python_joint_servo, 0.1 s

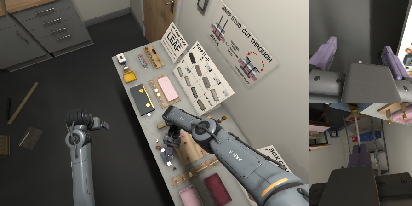R joints 45 -2 -126 23 -70 57 139, 234 -89 125, -76 37 -53, -44 -90 0, 4. L joints -2 -1 3 102 -2 -100 -1, 420 260 264, 0 0 -100, 0 -100 0, 94. Torso joints 756. Base. Camera 215 -9 1043, 36 -6 -93, -17 -99 0
right.servo_j([0.780, -0.036, -2.196, 0.398, -1.220, 0.987, 2.432])
right.gripper.move(0.004)
left.servo_j([-0.035, -0.009, 0.051, 1.786, -0.040, -1.751, -0.011])
left.gripper.move(0.094)
torso.move(0.756)
base.move(0.000, 0.000, 0.000)

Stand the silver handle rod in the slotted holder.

right.servo_j([0.774, -0.051, -2.275, 0.386, -1.142, 1.054, 2.492])
right.gripper.move(0.000)
